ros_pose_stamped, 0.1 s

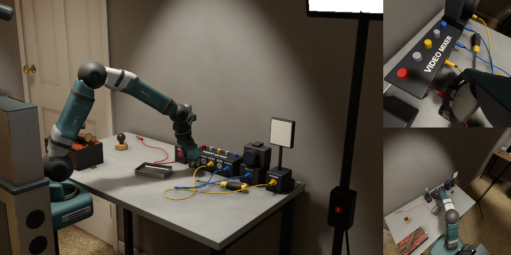R 547 -167 32, 27 52 -81, -2 -84 -55, 1, tips 17 35 106, 19 57 108, 7 45 63. Camera -636 -1294 669, 70 66 -28, 69 -73 1
pose: {position: {x: 0.5468, y: -0.1666, z: 0.0324}, orientation: {x: -0.950, y: 0.048, z: -0.126, w: 0.282}}
gripper: {position: 0.0012}
thumb: {thumb_x: 0.0170, thumb_y: 0.0347, thumb_z: 0.1058}
index: {index_x: 0.0187, index_y: 0.0567, index_z: 0.1080}
middle: {middle_x: 0.0068, middle_y: 0.0451, middle_z: 0.0630}

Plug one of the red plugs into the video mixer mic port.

pose: {position: {x: 0.5529, y: -0.1663, z: 0.0325}, orientation: {x: -0.950, y: 0.044, z: -0.125, w: 0.282}}
gripper: {position: 0.0000}
thumb: {thumb_x: 0.0196, thumb_y: 0.0476, thumb_z: 0.0993}
index: {index_x: 0.0214, index_y: 0.0437, index_z: 0.1001}
middle: {middle_x: 0.0068, middle_y: 0.0451, middle_z: 0.0620}
